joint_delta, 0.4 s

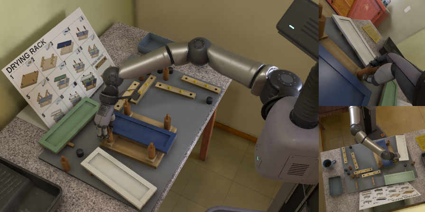R joints 93 36 69 60 -41 -55 -65, 597 -118 88, -3 3 -100, 30 95 1, 19, tips 12 21 104, 19 53 106, 5 53 105, -8 36 47. Torso joints 718. Base. Camera 345 574 1055, 7 -65 -75, -99 -12 1

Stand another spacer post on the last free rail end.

R501501499503500499502516t500492500i500511500m500510500r500499502 B500500500
